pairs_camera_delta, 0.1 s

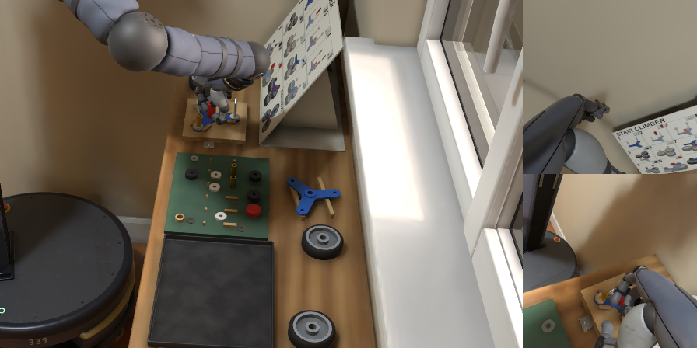R -108 -123 1697, -10 77 63, -56 -57 61, 13, tips 17 27 106, 18 66 108, 7 44 74, -10 40 66, -22 39 59. L 62 -645 1607, -8 77 63, -97 9 -24, 96, tips 15 12 123, 21 -106 124, 4 -106 125, -13 -107 122, -28 -104 102. Camera 1815, 8 -78 -63

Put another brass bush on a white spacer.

R: position x=+15 y=+24 z=-16 rotation rx=+0.1 ry=+0.2 rz=-0.3 grip=-1 thumb thumb_x=+0 thumb_y=+0 thumb_z=+0 index index_x=+0 index_y=+0 index_z=+0 middle middle_x=+0 middle_y=+0 middle_z=-1 ring ring_x=+0 ring_y=+0 ring_z=+0 little little_x=+0 little_y=+0 little_z=+0 | L: position x=+0 y=+0 z=+0
